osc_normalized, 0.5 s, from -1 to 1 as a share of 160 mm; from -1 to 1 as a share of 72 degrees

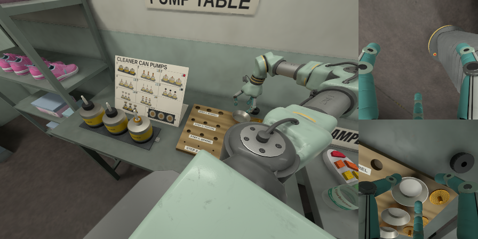R 144 -718 72, 0 1 -100, -95 -30 0, 70, tips 0 -43 147, 37 21 146, -37 22 146. L 301 382 189, 0 0 -100, 33 -95 0, 142, tips 0 82 147, 71 -41 147, -71 -41 147. Base. Head -50 48. Camera 72 -62 566, 43 -51 -74, -77 -64 0

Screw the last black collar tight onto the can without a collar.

[-0.269, -0.512, -0.206, 0.004, -0.005, 0.296, 0.02, 0.000, 0.000, 0.000, 0.000, 0.000, 0.000, 0.000, 0.000, 0.000, 0.000, -0.002, 0.001, 0.000, 0.000, 0.000, -1.00, 0.000, 0.000, 0.000, 0.000, 0.000, 0.000, 0.000, 0.000, 0.000, 0.000, 0.000, 0.000, 0.000, 0.000]
